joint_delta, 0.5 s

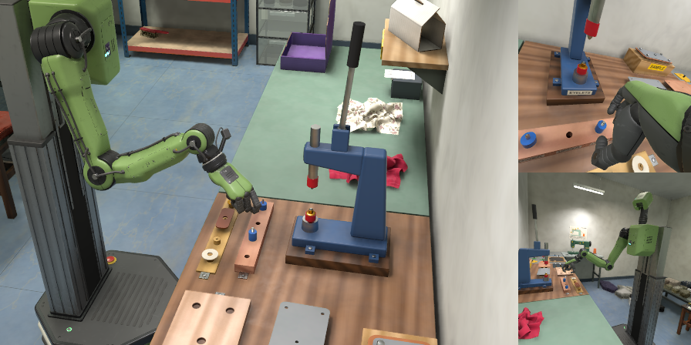R joints 15 14 105 -84 41, 562 -255 106, 13 17 -98, 81 -58 1, 27, tips 16 18 107, 16 75 107, 6 43 73, -10 40 65. Torso joints 744. Base. Camera 839 -1522 1053, -16 83 -54, 98 19 0

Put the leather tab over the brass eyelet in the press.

R451480554480302501t500500500i500501500m500500500r500500501 B500500500
